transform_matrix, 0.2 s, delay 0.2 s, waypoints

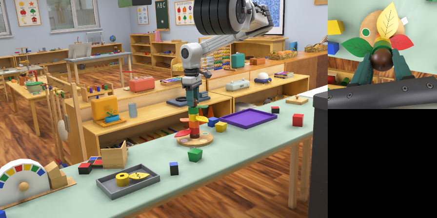R 823 -217 984, 0 0 -100, -49 87 0, 40. Base. Camera -352 521 1368, 86 -43 -28, -47 -88 -7
matrix: -0.874 -0.485 0.000 0.823 -0.485 0.874 0.001 -0.217 0.000 0.001 -1.000 0.984; gripper: 0.040
base: 0.000 0.000 0.000

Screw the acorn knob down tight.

matrix: -0.897 -0.442 -0.001 0.823 -0.442 0.897 0.001 -0.217 0.000 0.001 -1.000 0.983; gripper: 0.050
base: 0.000 0.001 0.000
